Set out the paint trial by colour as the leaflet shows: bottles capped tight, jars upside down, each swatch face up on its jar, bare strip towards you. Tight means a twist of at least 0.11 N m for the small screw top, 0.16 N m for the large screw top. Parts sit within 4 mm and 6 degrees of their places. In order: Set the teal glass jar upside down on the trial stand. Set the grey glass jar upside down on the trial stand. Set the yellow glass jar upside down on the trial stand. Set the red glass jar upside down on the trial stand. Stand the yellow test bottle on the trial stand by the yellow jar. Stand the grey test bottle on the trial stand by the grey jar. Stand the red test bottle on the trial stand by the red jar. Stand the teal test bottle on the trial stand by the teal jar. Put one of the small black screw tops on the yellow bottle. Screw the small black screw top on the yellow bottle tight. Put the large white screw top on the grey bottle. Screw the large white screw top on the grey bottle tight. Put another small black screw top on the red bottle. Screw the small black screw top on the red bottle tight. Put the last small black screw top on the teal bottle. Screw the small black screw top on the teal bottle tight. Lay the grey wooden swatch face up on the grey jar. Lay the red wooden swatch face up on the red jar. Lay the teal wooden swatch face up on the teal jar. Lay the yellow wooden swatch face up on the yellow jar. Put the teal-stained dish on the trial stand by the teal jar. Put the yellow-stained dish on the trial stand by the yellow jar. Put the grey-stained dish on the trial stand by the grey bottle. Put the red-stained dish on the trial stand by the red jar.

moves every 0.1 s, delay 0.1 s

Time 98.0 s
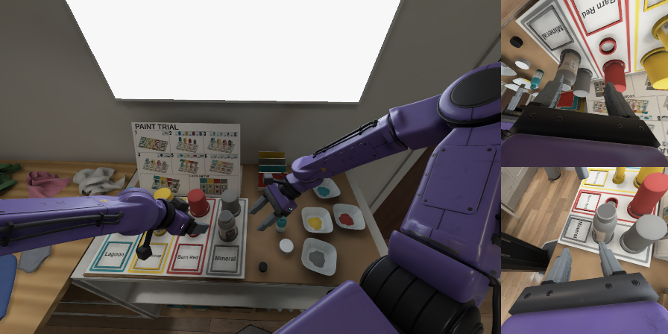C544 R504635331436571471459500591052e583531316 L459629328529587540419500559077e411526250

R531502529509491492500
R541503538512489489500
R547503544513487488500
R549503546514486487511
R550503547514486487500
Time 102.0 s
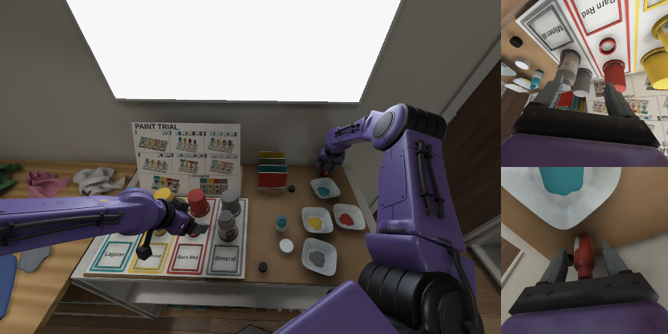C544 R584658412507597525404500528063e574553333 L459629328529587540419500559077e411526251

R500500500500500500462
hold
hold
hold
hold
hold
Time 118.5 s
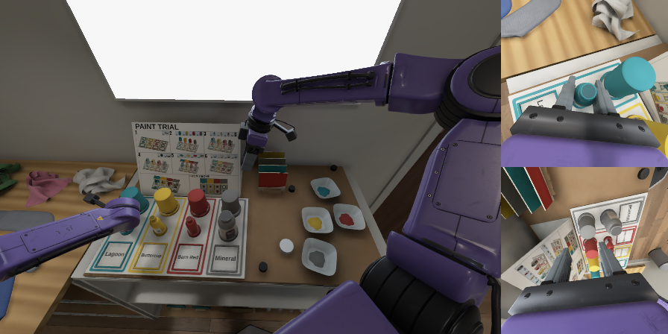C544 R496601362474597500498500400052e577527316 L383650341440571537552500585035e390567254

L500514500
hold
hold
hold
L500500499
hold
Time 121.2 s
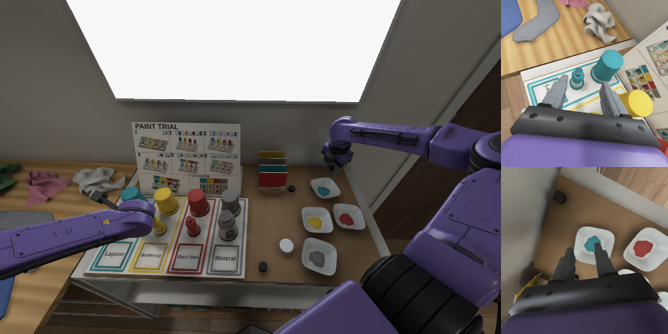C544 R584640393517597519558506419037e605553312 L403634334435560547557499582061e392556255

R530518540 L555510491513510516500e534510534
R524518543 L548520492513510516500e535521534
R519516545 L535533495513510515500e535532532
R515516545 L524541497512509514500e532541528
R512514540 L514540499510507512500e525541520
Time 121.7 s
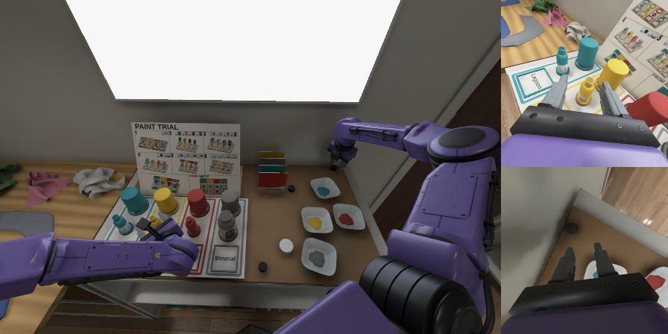C544 R594648410519596520561504421037e595559324 L422643331432534565568499573061e406565268

R509511532 L509532499507506509500
R505507520 L505519499
L502508499502502502500
hold
L500500499
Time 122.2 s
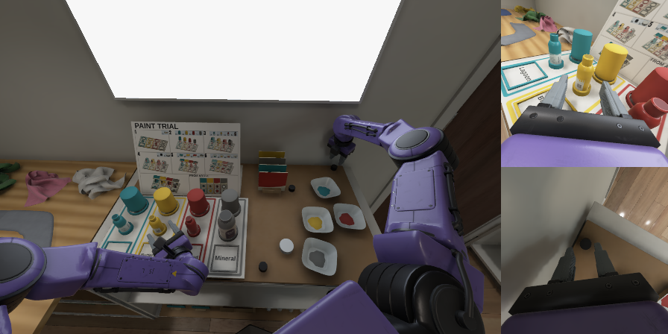C544 R597650418519596520561505421037e587565330 L424651331433524570572500569061e411573272

hold
hold
hold
R500507500
R501514500
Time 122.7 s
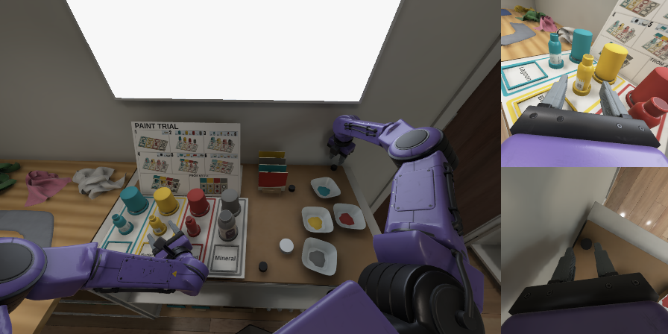C544 R597651419519596521561505421037e587565330 L424651331433524570572500569061e411573272

R502520500
R502521501
R502521502
R501520502
R502518502
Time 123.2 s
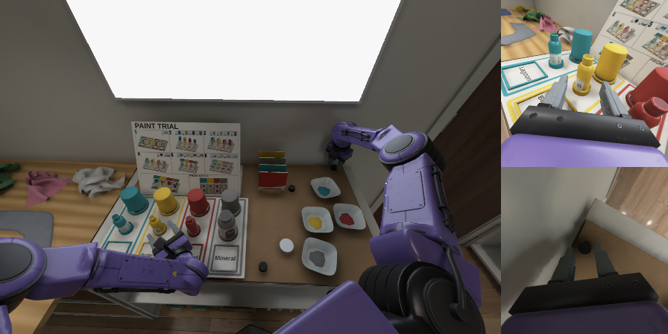C544 R597659419519596521561505421037e584570332 L424651331433524570572500569061e411573272

R501516501
R501511501
hold
hold
hold
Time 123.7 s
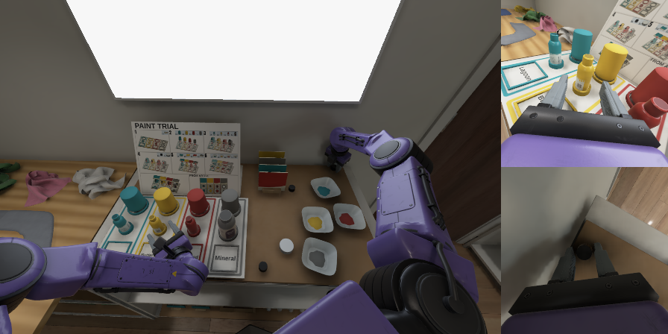C544 R598664419519596521561505421037e582574333 L424651331433524570572500569061e411573272

R500500500500500500481
hold
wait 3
R500500499500500500490
hold
hold
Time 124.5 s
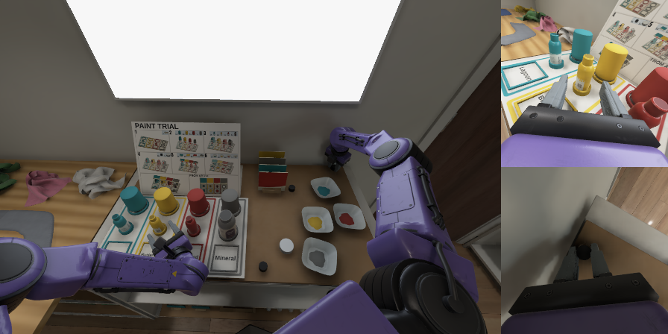C544 R598664419519596521561505421026e582573333 L424651331433524570572500569061e411573272

R500500500
hold
hold
hold
R499490499 L495502506
R498479498 L489503511
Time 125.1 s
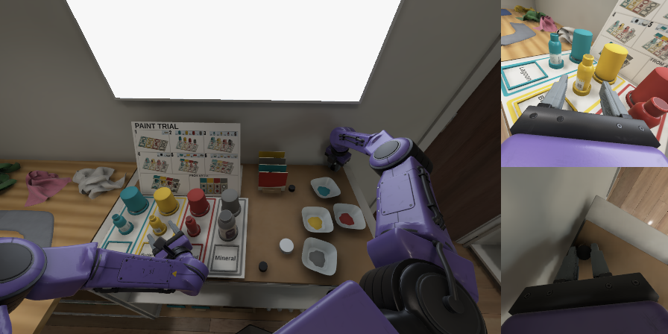C544 R598663419519596521561505421026e582573333 L424651331433524570572500569061e411573272

R497469497 L483505517
R496466495 L481505519
R493468487 L482506518e499503500
R491472477e527472479 L485505516
R487476465e536474471 L490504510
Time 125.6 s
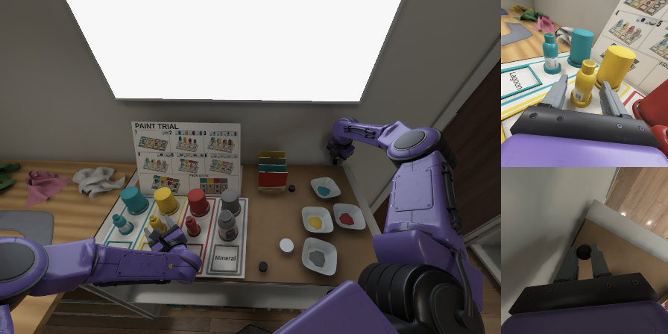C544 R596651416519596521561506421026e589563328 L417654338433524570572500569061e411574272

R483479455 L495502504500500500464
R480479450
R477481449499499500500
R468483455499494500500e518478472
R460486462499488500500e498462484
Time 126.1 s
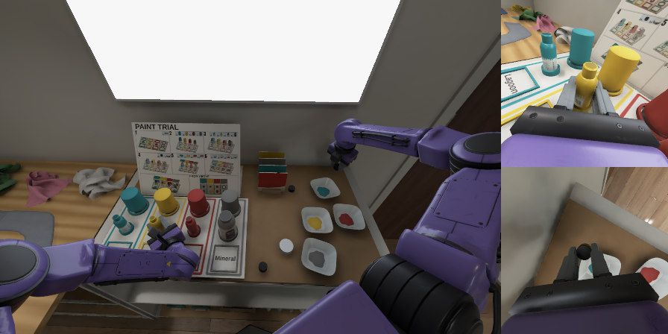C544 R587643397518596522562506422026e605556313 L416654340433524570572500569032e411575272

R454487471499482499500e484454494 L500500500500500500492
R450490477499478499500e477458500
R447491481499476500500e477467502
R446493483500475500500e483478502
R446493484500475500500
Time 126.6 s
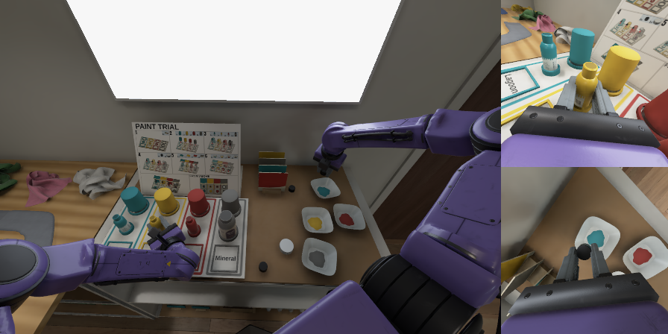C544 R567638387512596526583505444026e598540312 L416654340433524570572500569032e411574272

R445493484500474500500
R445492484500474500500
R445492484500475500500e494499505
R445492484500475500500
R445492484500475500500e494505509
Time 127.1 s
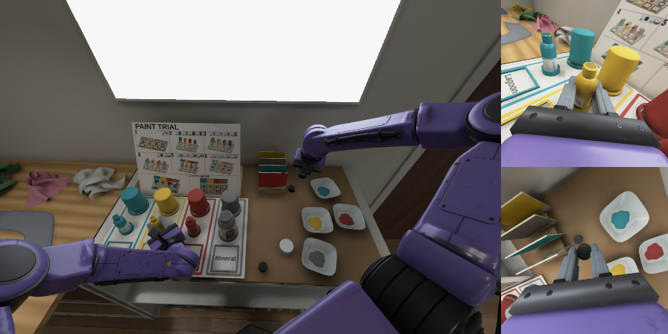C544 R544635380503596529597504477026e594538314 L416654340433524570572500569032e411574272

R445493484500475500500e492504510
R446492484500475500500e489503511
R446492483500475500500
R446492483500475500500
R445493483500475500500
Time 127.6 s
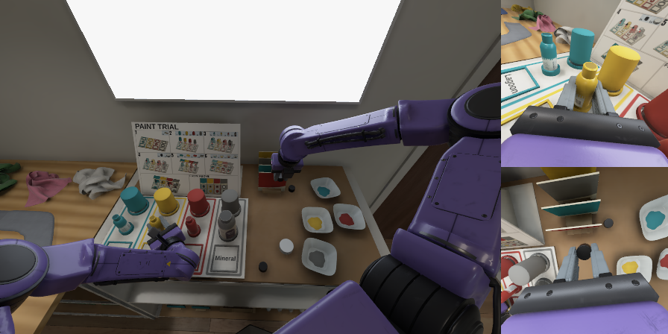C544 R522632373493596528599503513026e588537319 L416654340433524570572500569032e411574272

R445494483500475500500
R445494483500475501500
R445495482500475501500e475501514
R445496482500475501500e473504515
R445498482500475500500
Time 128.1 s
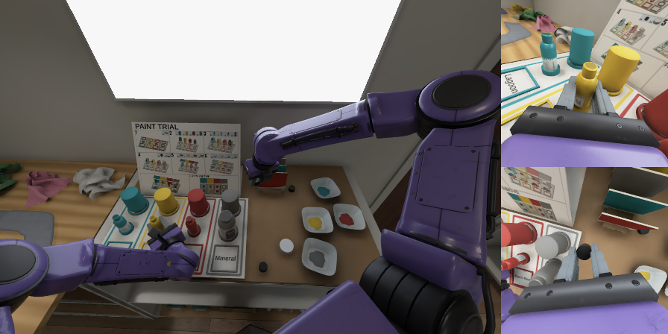C544 R499629365484596524588503548026e576536324 L416654340433524570572500569032e411574272

R446499483500475500500
R445499483500475500500
R445500482500475500500
R445500482500474500500
R446501482500474501500
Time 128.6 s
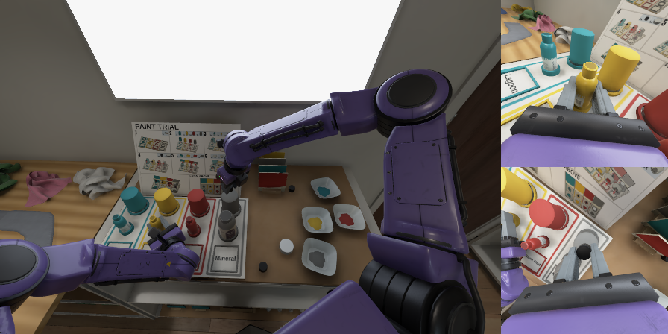C544 R476629357477596517565502576026e561538329 L416654340433524570572500569032e411574272

R446501483500475501500
R446500483500475501500e464517510
R446500483500475500500e462518508
R446500482500475500500e461520506
R446501482500475500500e459519503
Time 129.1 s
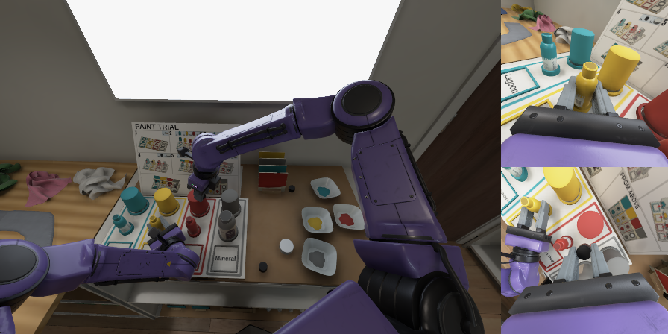C544 R454630350473596507533502594026e545545333 L416654340433524570572500569032e411574272

R446501482501475500500e458521501
R447501482501475500500
R447500482500476500500
R447501482500476501500e456527493
R449503482500476501500e460544495
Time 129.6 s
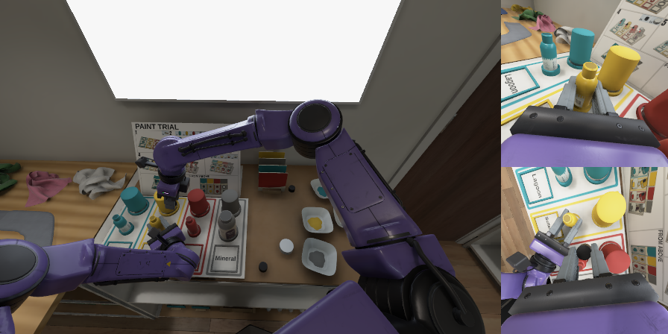C544 R432630342473596497498502600026e526554332 L416654340433524570572500569032e411574272

R453505482501478501500e463566496
R467506489500484500500e474565496
Re486545497
hold
hold
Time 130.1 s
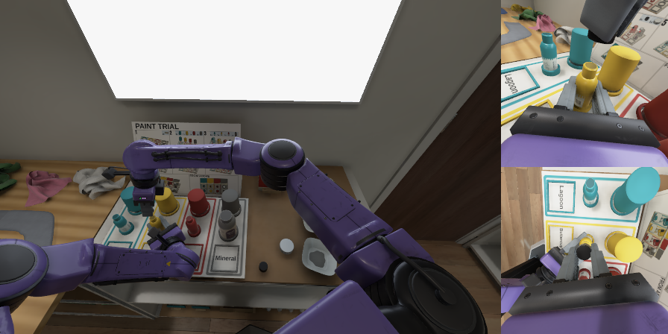C544 R419631337474596491477502597026e516574330 L416654340433524570572500569032e411574272

hold
hold
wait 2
R501501500
hold
hold
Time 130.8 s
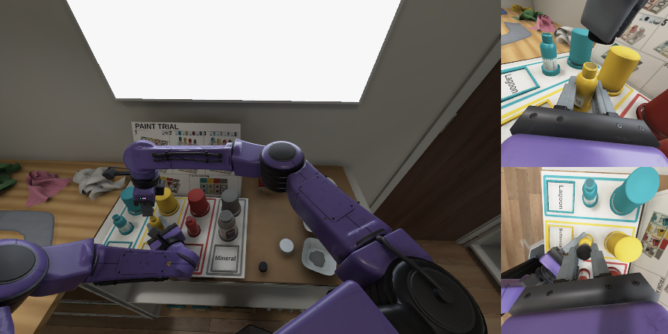C544 R419632337474596492477502597026e516574330 L416654340433524570572500569032e411574272

hold
R499509499e499511499
R498517499e499520498
R498517499500499500500e498520498
Re499514498
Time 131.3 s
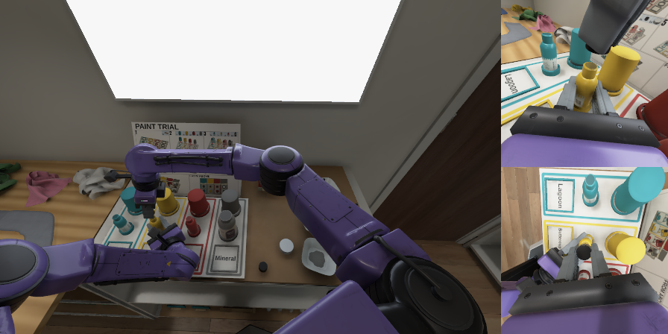C544 R419636337474596492476502597026e516579330 L416654340433524570572500569032e411574272

hold
hold
hold
hold
R500505500
R500509500500500501500e502509500
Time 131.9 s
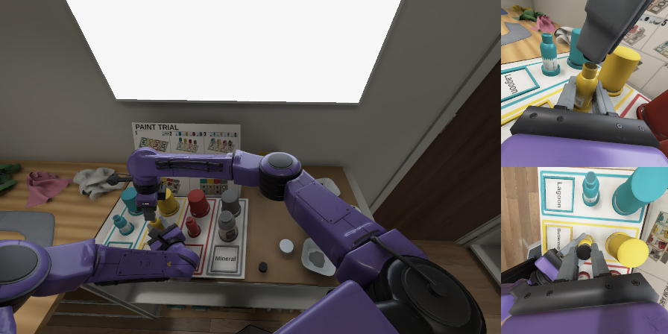C544 R419637337474596492476502597026e516581329 L416655340433524570572500569032e411575272

R500512499e502515499
R500511499e501515499
hold
R500504500
hold
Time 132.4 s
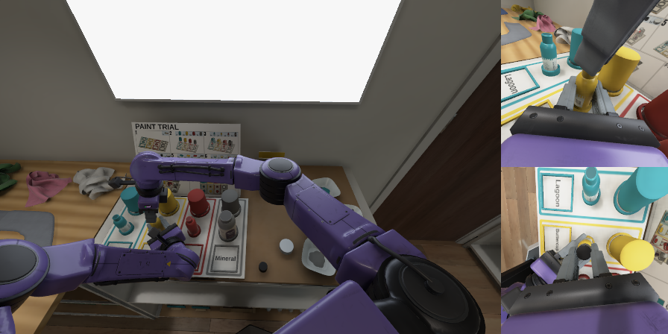C544 R419641337473596492476502597026e516585329 L416654340433524570572500569032e411574272

hold
hold
R501503500
R501506500e500507499
Re500508499
R500503500500500500512
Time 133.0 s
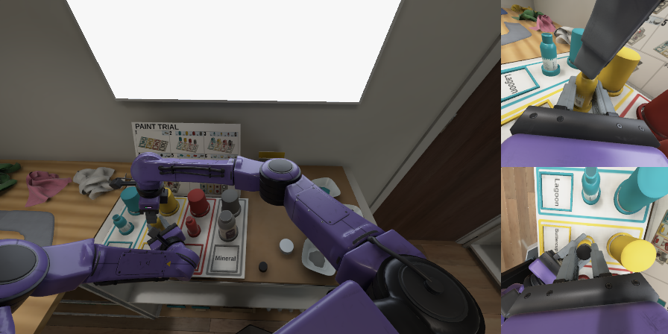C544 R419642337473596491476502597026e516587329 L416654340433524570572500569032e411575272

hold
hold
hold
R500500500501500499500
R500501500502500495500
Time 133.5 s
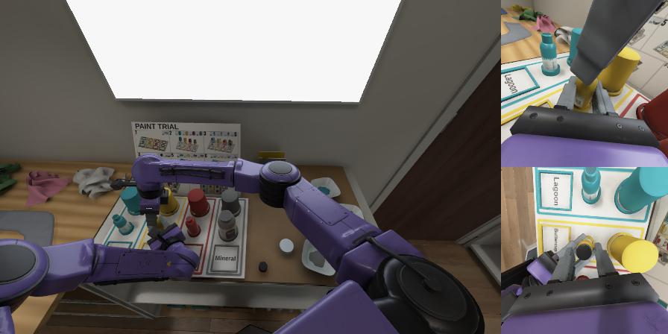C544 R419642337473596492476502597038e516587329 L416654340433524570572500569032e411574272

R499502500503500489500
R499503499504500485500
R499503499505500483500
R500502499505500484500
R500501500505500486500
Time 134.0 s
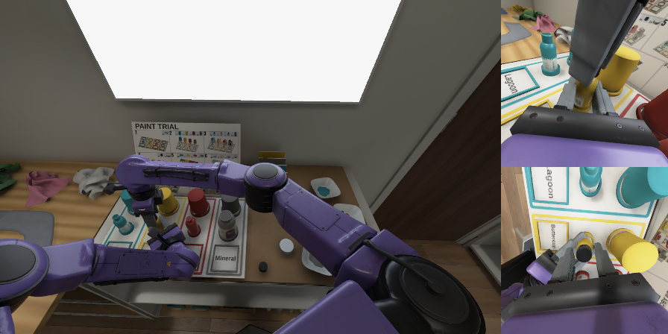C544 R419644337492600497476501597038e505583321 L416654340433524570572500569032e411574272

R500500500503500491500
hold
hold
hold
hold
R500500500500500500480
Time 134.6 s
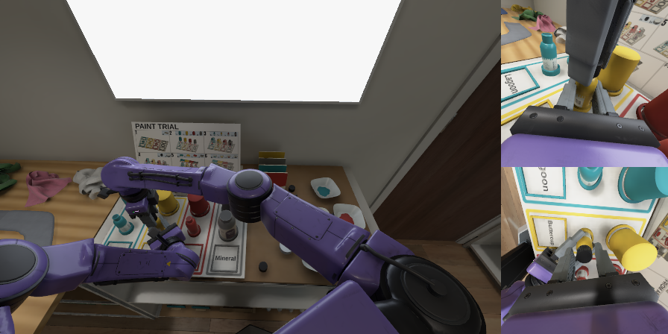C544 R418644337500600500476500597038e499582316 L416654340433524570572500569032e411574272

hold
hold
hold
R500500500500512500500
R500500500500534500500e500500500
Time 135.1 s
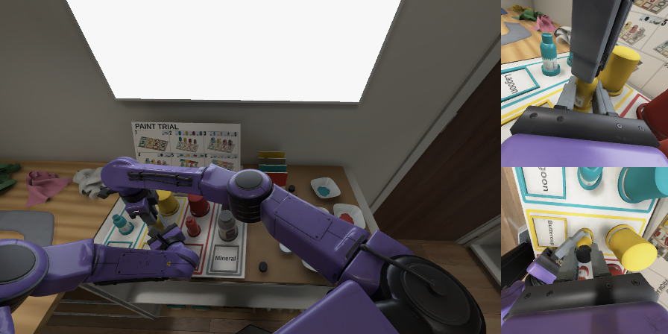C544 R418644337500600500478500598026e499582316 L416654340433524570572500569032e411574272

R500500500500556500490
R500500500500568500500
R500500500500571500500e498497500
R500500500500572500500
R500500500500572500500
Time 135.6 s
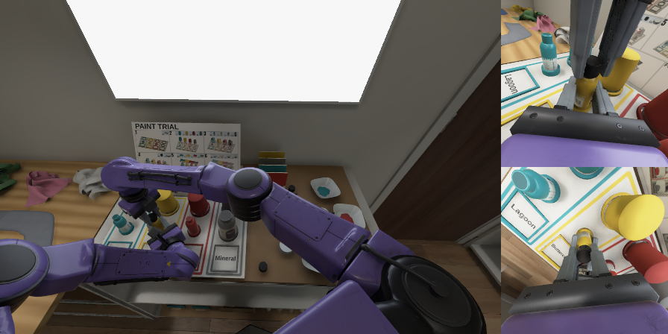C544 R418644337500600500562500578026e499581316 L416654340433524570572500569032e411575272

R500500500500572500500
R500500500500572500500e500495501
R500500500500572500500
R500500500501572500500
R500500500501572500500
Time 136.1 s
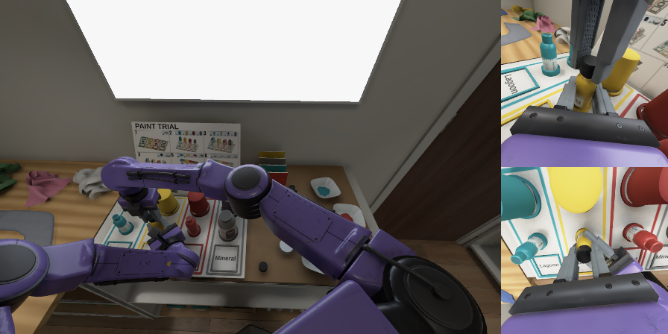C544 R419644337500600499599500486026e499578316 L416654340433524570572500569032e411574272

R500500500501573500500e500495500
R500500500500573500500
R499500500500573500500
R500500500500572500500
R500500500501572500500e499493500
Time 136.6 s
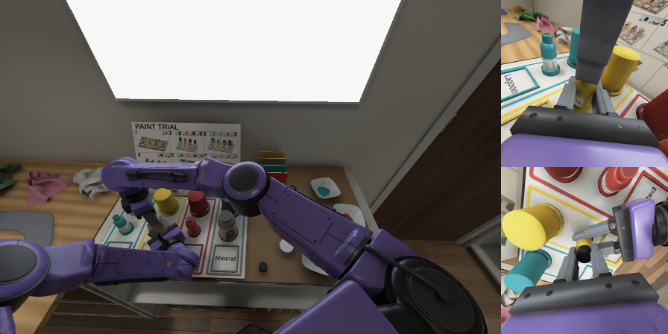C544 R418644337500600499537499407026e498576316 L416654340433524570572500569032e411575272

R500500500501572500500
R500500501501560500500
R500500501500538500500
hold
hold
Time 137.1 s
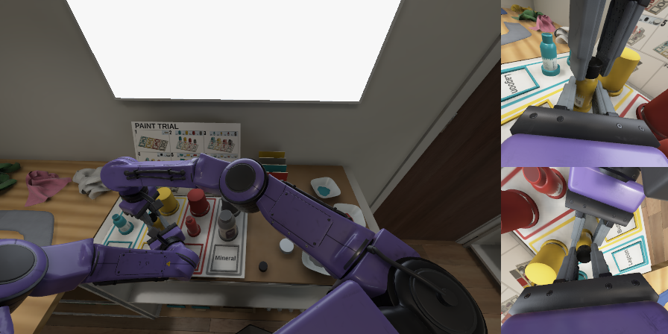C544 R418644337500600499465499406026e498573315 L416654340433524570572500569032e411574272

hold
R500500500501500500500
hold
hold
R500500500501500500513
hold
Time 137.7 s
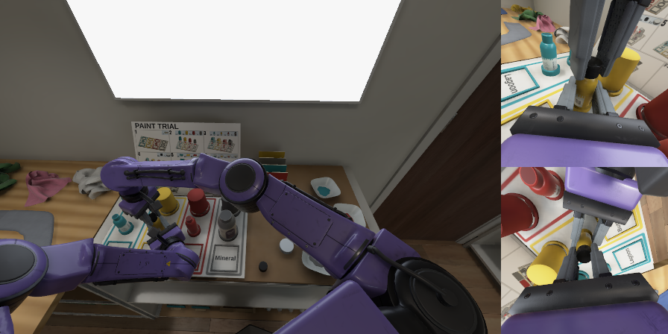C544 R418644337500600499464499407028e498573315 L416654340433524570572500569032e411574272

hold
hold
R500500500500496500500
R500500500500477500500
R500500500500454500500e501507502 Le500500501
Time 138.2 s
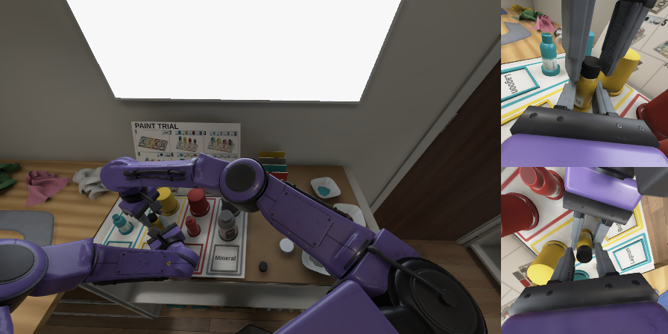C544 R418644337500600500467500406039e498573315 L416654340433524570572500569032e411574272

R500500500500437500500
R500500500500430500500
R500500500500429500500
R500500500500428500500e500508500
R500499500500428500500
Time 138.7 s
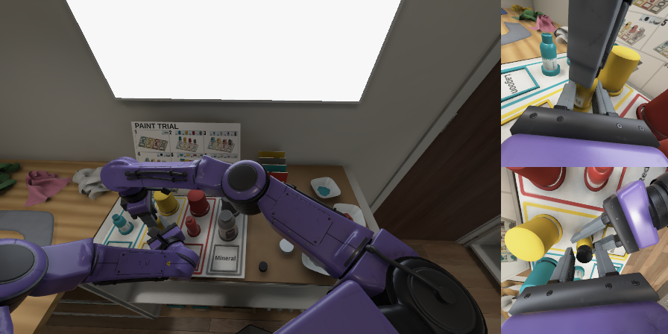C544 R418644337500600500553500415039e499576316 L416654340433524570572500569032e411574272

R500500500500428500500
R500500500500428500500e503507500
R500500500500428500500
R500500500500427500500
R500500500500427500500
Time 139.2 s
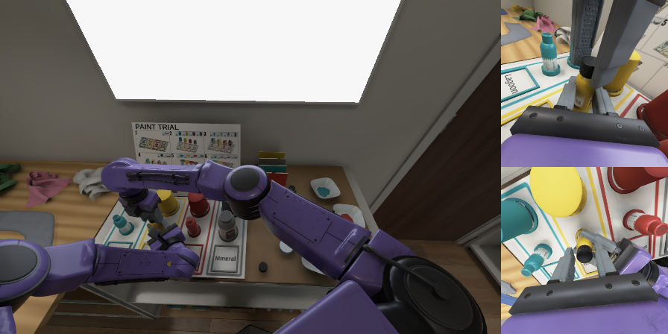C544 R418644337500600500600500502039e499579316 L416654340433524570572500569032e411574272

R500500500500427500500e503506500
R500500499500428501500
R500500500500428501500
R500500500500428500500
R501500500500428500500e500505500
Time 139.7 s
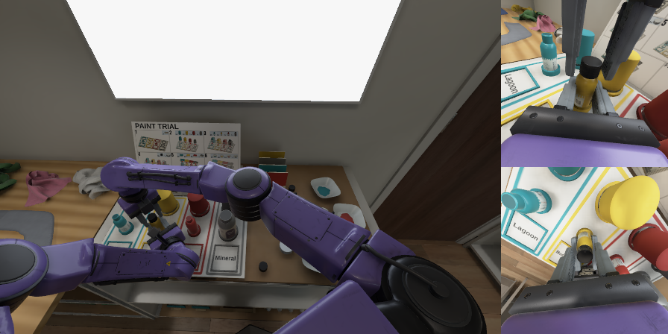C544 R418644337500600500548500588039e499581316 L416654340433524570572500569032e411574272

R500500500500432500500
R500500500500451500500
hold
R500500500500491500500
R500500500500498500480
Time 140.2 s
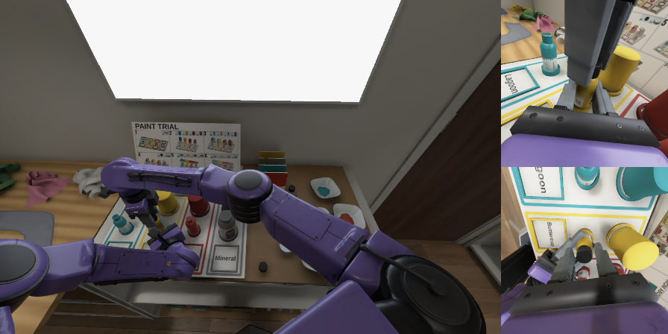C544 R418644337500600500477500597039e499582316 L416654340433524570572500569032e411574272

hold
hold
hold
R501500500500504500500
R500500500500523500500e502501500
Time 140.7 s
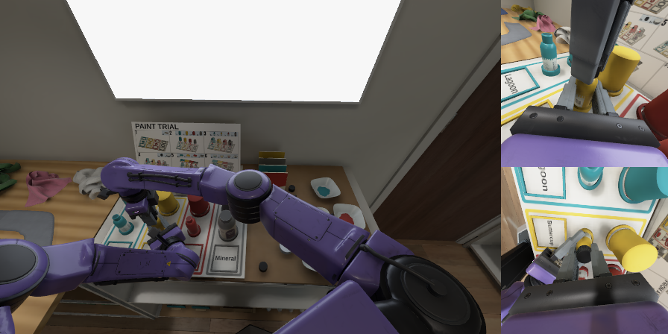C544 R418644337500600500476500597026e499582316 L416654340433524570572500569032e411574272

R500500500500546500490
R500500500500563500500
R500500500500570500500e500496500
R500500500500572500500
R500500500500572500500
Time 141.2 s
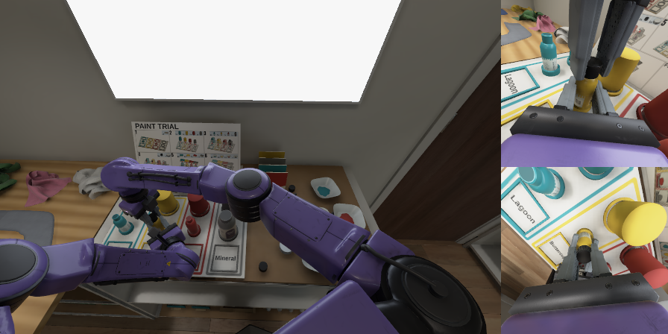C544 R418644337500600500554500584026e499581316 L416654340433524570572500569032e411574272

R500500500501572500500e500496500
R500500500501572500500
R500500500501572500500
R500500500500572500500
R500500500500572500500e499495500
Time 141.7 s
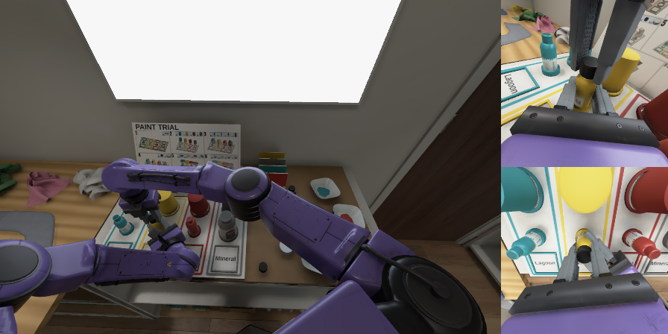C544 R418645337500600500600500496026e499580316 L416655340433523570572500569032e411575272

R500500500501573500500
R500500500501573500500
R500500500501572500500e501495501
R500500500501572500500
R500500500500572500500
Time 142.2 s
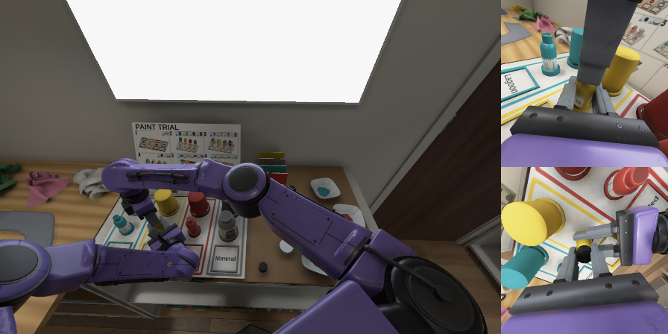C544 R418645337500600500547500412026e499577316 L416654340433523570572500569032e411575272

R500500500501572500500
R500500500501569500500e499495498
R500500500501549500500
R500500501500527500500
hold
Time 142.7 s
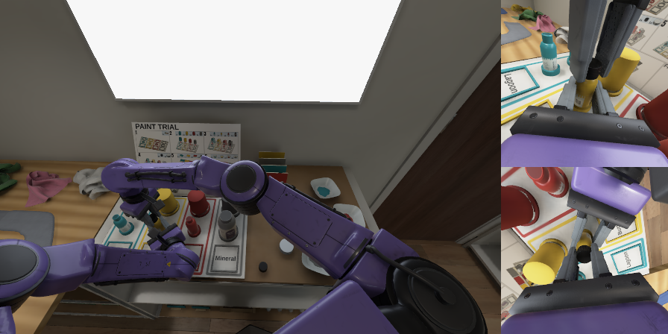C544 R418645337500600500467500406026e498575315 L416654340433524570572500569032e411575272

hold
hold
R500500500501500500513
hold
hold
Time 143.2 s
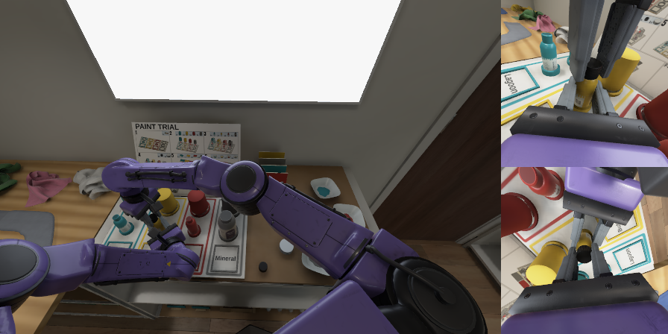C544 R418645337500600500465500406039e498575315 L416654340433524570572500569032e411574272

hold
R500499500500496500500
R500499500500477500500
R500500500500455500500
R500500500500437500500
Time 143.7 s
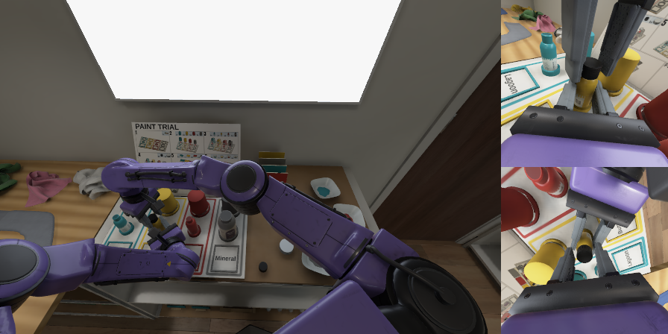C544 R418645337500600500485500401039e498575315 L416654340433524570572500569032e411574272

R500500500500430500500e503507501
R500500500500428500500
R500500500500428500500
R500500500500428500500
R500500500500428500500e502508500
